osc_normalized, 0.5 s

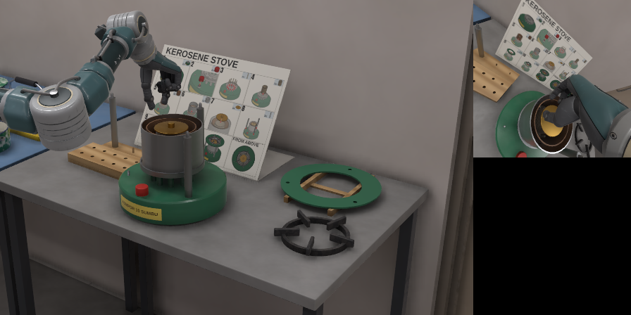R 508 -391 246, -1 -1 -100, 100 -2 -1, 17, tips 15 24 125, 15 69 126, 6 44 74, -10 40 66, -22 39 60. Base. Camera -745 -1508 840, 75 53 -40, 58 -81 1

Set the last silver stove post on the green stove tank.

[0.309, 0.647, -0.024, 0.000, 0.000, 0.000, 0.65, 0.000, 0.000, 0.000, 0.000, 0.000, 0.000, 0.000, 0.000, 0.000, 0.000, 0.000, 0.000, 0.000, 0.000, 0.000, 0.000, 0.000, 0.000]
